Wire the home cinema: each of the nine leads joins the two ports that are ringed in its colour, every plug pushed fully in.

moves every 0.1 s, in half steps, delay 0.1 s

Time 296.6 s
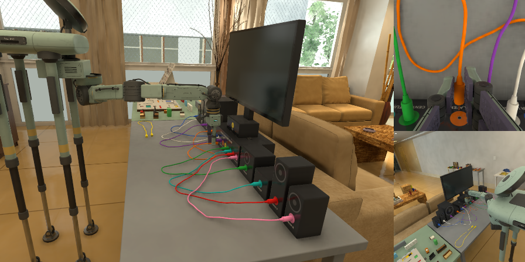C518 R522608539505600501477500597013e430546524

R501500502
R508500504
R516500506
R518500505
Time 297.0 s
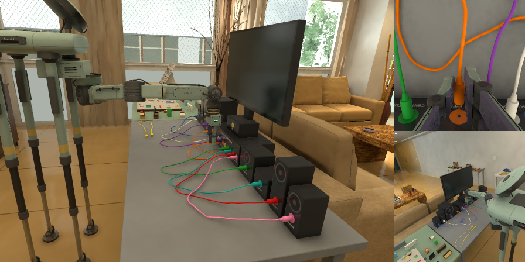C518 R524608540505600501477500597013e431547525

R517500503
R518498505
R521500505
R525500507
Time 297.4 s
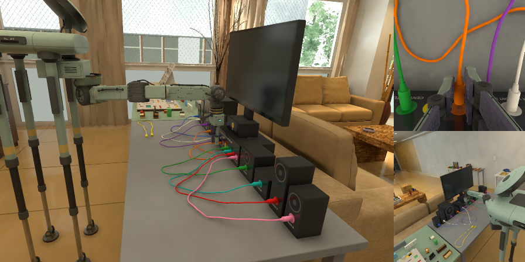C518 R528608541505600501476500597013e435549531

R524500510
R521500509
hold
hold
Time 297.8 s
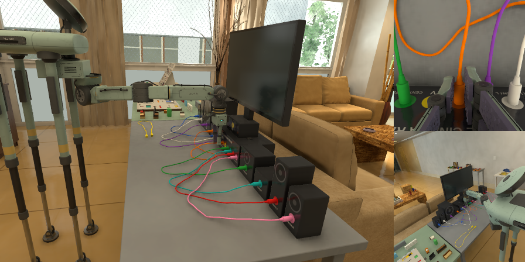C518 R529608541503600501477500597013e437550535

R507500503
R500500500502500496513
R500500500
hold
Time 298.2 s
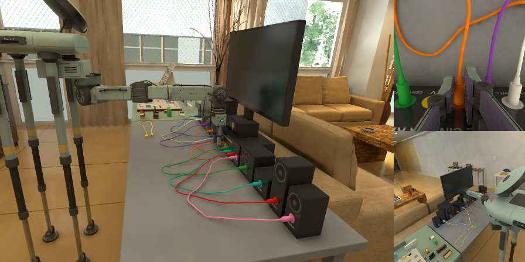C518 R529608541504600501477500597013e437549533

hold
hold
hold
R499500498
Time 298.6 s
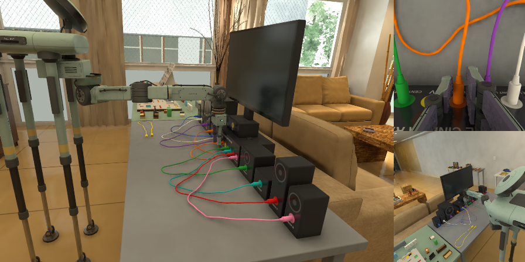C518 R529608541505600502476500597025e436549533

hold
R497498500
R494482499
R486466500500504500500e487472485
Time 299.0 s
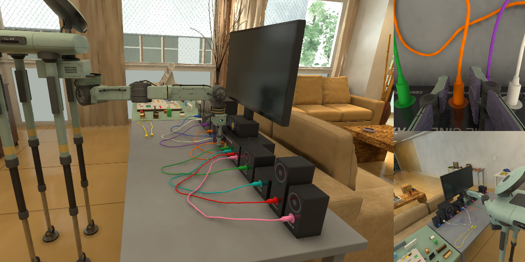C518 R529607541505600502477500597026e436548532

R459460514500516500500
R430464532500530500500
R408480547500544500500
R394494557500554500500e436454440
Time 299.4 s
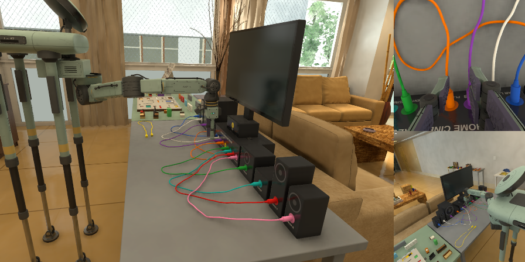C518 R515600547506600500497501600026e425540520

R390500562501556502500e439452455
R385500566501558502500e448470461
R387500565501558502500e458490464
R388500564501558502500e467510467
